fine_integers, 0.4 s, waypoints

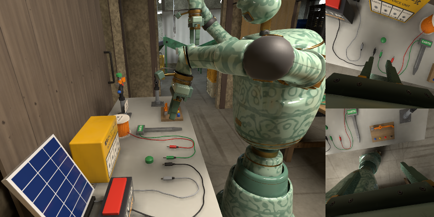R 308 -273 433, 0 0 -100, 0 -100 0, 110. L 490 152 213, 29 -1 -96, -2 -100 0, 34. Base. Camera 571 813 499, -7 -93 -37, -100 9 -4
30833,-27262,43275,-31383,31,13,11000,49006,15248,21273,31024,-310,4605,3400,0,0,0

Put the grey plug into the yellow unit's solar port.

30822,-27242,43275,-31396,32,6,11000,50703,24352,7817,29985,-477,8962,3400,1,-7,2
